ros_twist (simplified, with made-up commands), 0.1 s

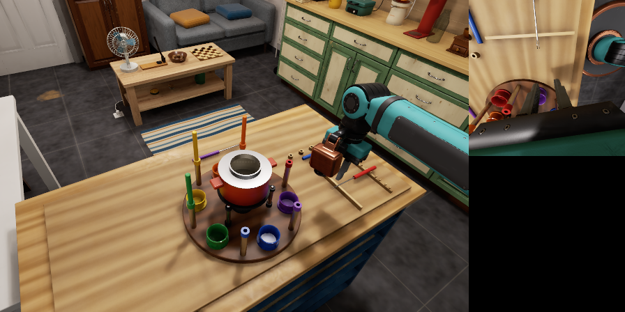R 515 -78 153, -1 11 -99, -100 -10 0, 29. Camera 223 486 726, 59 -43 -68, -57 -82 3

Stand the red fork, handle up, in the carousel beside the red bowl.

twist: {linear: {x: 0.000, y: -0.212, z: -0.063}, angular: {x: 0.67, y: 0.04, z: -0.19}}
gripper: {position: 0.029}
